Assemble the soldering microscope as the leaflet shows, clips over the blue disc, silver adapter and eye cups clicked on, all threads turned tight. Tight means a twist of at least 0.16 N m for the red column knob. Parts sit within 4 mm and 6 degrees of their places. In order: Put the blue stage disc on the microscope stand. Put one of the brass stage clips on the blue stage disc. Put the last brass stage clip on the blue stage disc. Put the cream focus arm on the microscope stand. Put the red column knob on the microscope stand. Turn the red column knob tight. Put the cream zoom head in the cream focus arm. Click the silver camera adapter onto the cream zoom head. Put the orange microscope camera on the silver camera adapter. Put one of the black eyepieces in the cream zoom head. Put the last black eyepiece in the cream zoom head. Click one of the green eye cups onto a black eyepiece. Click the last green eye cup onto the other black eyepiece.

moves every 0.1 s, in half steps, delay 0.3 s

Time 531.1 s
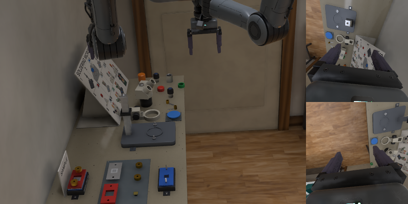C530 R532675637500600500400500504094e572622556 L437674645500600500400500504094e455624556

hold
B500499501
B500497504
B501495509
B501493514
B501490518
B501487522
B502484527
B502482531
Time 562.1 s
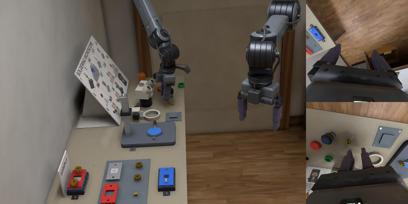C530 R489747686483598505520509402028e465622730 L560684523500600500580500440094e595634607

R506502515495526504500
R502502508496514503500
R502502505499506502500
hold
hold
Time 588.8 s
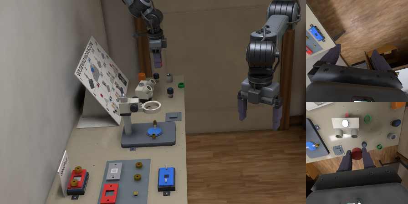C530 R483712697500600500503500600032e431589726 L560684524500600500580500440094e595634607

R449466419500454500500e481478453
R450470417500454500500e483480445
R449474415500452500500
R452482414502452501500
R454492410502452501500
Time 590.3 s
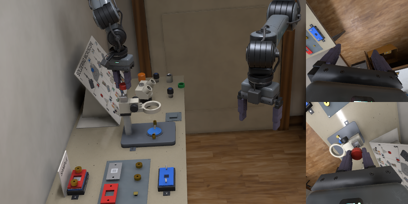C530 R451702631500600500406500533032e427583681 L561684523500600500580500440094e595634607

hold
hold
hold
R500502500
R500506500
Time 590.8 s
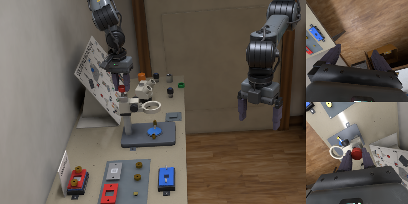C530 R450703629500600500405500530032e428583679 L560684523500600500580500440094e595634607

R500510500
R502510501
R500510500
R498510499
R500510500
R502510501
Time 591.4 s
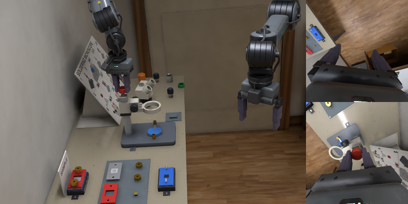C530 R451705629500600500405500530032e429584679 L560684523500600500580500440094e595634607

R502510501
R500510500
R500512500
R500500500
hold
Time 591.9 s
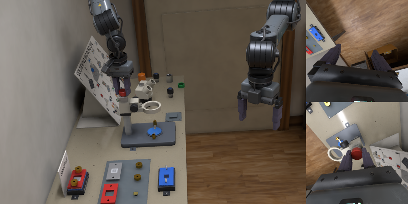C530 R450708629500600500405500530032e429586678 L560684523500600500580500440094e595634607

hold
hold
hold
hold
R500502500500514500500
R500504500500548500500
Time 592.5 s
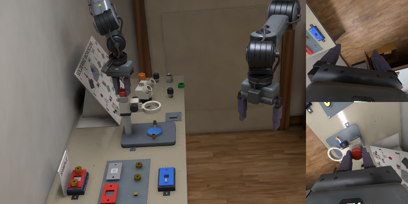C530 R450708629500600500405500530032e429586678 L560684523500600500580500440094e595634607

R500506500500580500500
R500506500500592500500
R500504500500594500500
R500504500500594500500
R500504500500592500500
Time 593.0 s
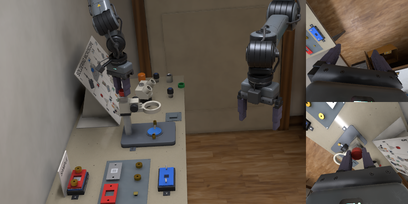C530 R450708629500600500425500566032e430588681 L560684524500600500580500440094e595634607

R500504500500592500500
R500502500500594500500
R500504500500594500500
R500504500500592500500
R500504500500594500500
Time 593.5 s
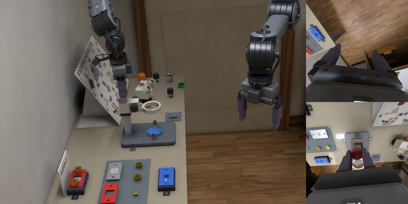C530 R450708629500600500501500600032e432594686 L560684523500600500580500440094e595634607

R500502500500594500500
R500502500500592500500
R500504500499592502500
R500504500499592502500
R500504500500594500500
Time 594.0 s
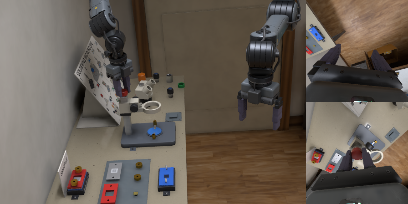C530 R450708629500600500577500563032e434600691 L560684523500600500580500440094e595634607

R500504500500594500500
R500504500499592502500
R500504500500592500500
R500504500500594500500
R500504500500594500500
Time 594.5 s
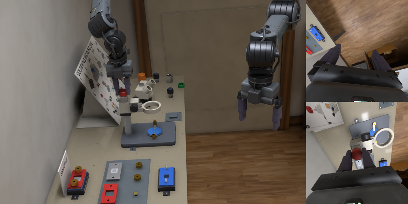C530 R450708629500600500598500482032e438606695 L560684523500600500580500440094e595634607

R500502500500592500500
R500504500500592500500
R500504500500594500500
R500504500500586500500
R500504500500554500500
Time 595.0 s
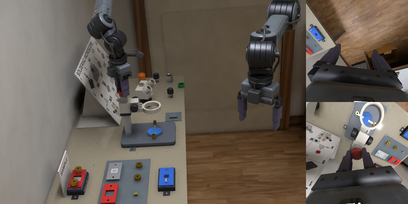C530 R450708629500600500550500413032e443611699 L560684523500600500580500440094e595634607

hold
hold
hold
R500500500
hold
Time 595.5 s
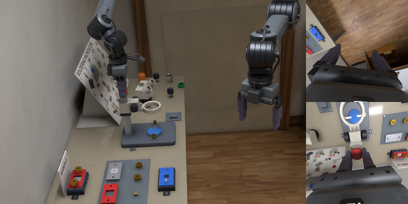C530 R450708629500600500502500400032e447615700 L560684523500600500580500440094e595634607

hold
hold
R500500500500500500510
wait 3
R500500500500484500500
R500502500500444500500
R500502500502412501500
R500502500502400501500
R500500500500398500500
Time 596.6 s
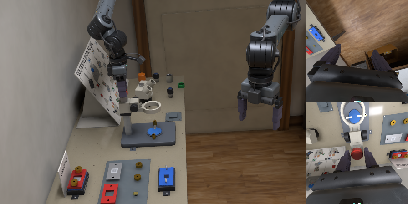C530 R450708629500600500506500400042e447615700 L561684523500600500580500440094e595634607

R500500500501396498500
R500500500501396498500e478474486
R500500500500398500500
R498500499500398500500
R500500500500398500500
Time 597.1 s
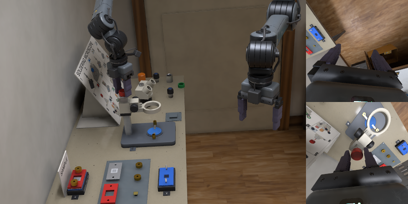C530 R450708629500600500577500436042e442610697 L560684524500600500580500440094e595634607

R500500500500396500500
R500500500500396500500
R500500500500398500500
R500500500500398500500e485476482
R500500500500398500500
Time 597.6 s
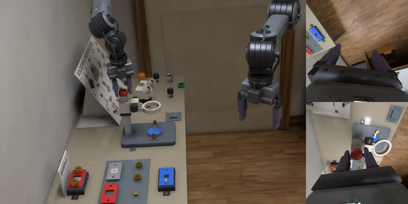C530 R450708629500600500593500537042e437604694 L560684523500600500580500440094e595634607

R498498499500396500500
R500498500500396500500
R503500499500398500500
R502500501500398500500
R500500500500398500500e489474478
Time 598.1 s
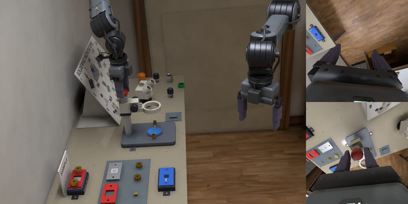C530 R450708629500600500521500598042e434598690 L560684523500600500580500440094e595634607

R497500501500398500500
R498500499500398500500
R502500501500396500500
R501500498500396500500
R501500498500398500500
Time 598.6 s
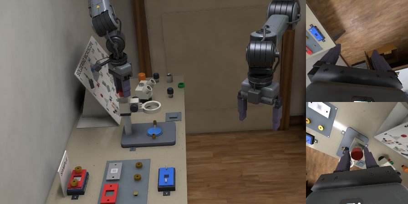C530 R450708629500600500431500572042e431592685 L560684523500600500580500440094e595634607

R500500500500398500500
R500500500500398500500
R500500500500398500500e498470467
R500498500500414500500
R498498499500452500500
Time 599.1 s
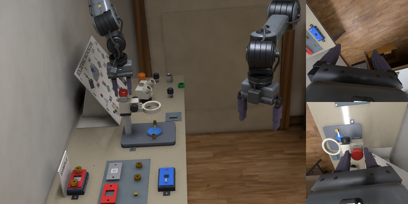C530 R450708629500600500400500493042e430587679 L560684523500600500580500440094e595634607

hold
hold
R500500500500502500484
hold
hold
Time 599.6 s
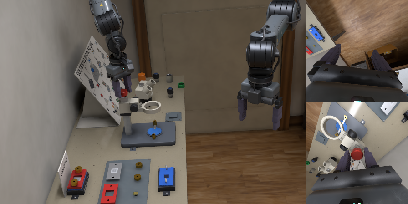C530 R450708629500600500428500430042e430582673 L560684523500600500580500440094e595634607

hold
hold
hold
R500500500500502500500
R500500500500534500490
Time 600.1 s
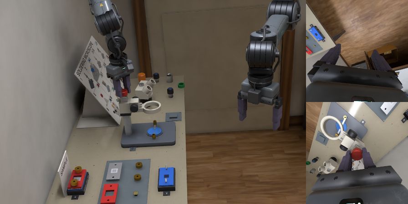C530 R450708629500600500428500431033e430582674 L560684523500600500580500440094e595634607

R500500500500576500500
R500500500500598500500
R500500500500602500500
R502500501500604500500
R502500501500602500500
R502500501500602500500
